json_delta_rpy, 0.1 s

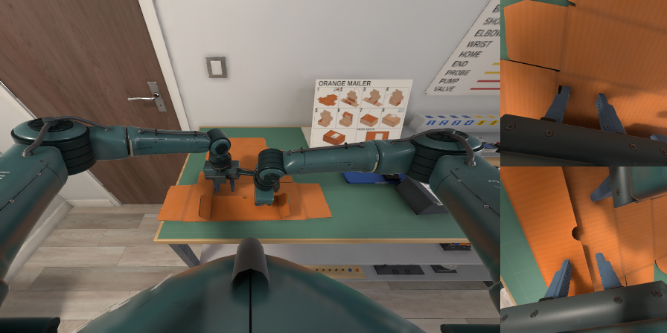R 437 -28 888, 26 10 -96, 97 0 26, 40. L 490 93 865, 1 0 -100, 1 -100 0, 43. Base. Head 0 45. Camera 107 0 1355, 71 0 -70, 0 -100 0

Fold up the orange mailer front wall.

{"left": {"grip": 0.40}}
